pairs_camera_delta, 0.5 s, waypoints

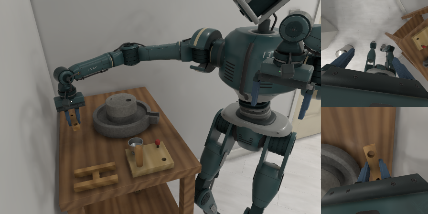R -366 62 1058, 2 87 49, -89 24 -39, 26. L 310 0 664, 3 87 49, -78 -29 55, 110. Base. Camera 666, -3 -87 -49

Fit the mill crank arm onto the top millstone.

R: position x=+0 y=+0 z=+0 rotation rx=+0.4 ry=+0.4 rz=+0.0 grip=-26 | L: position x=+0 y=+0 z=+0 | base forward=-6 left=-14 turn_left=-8.2
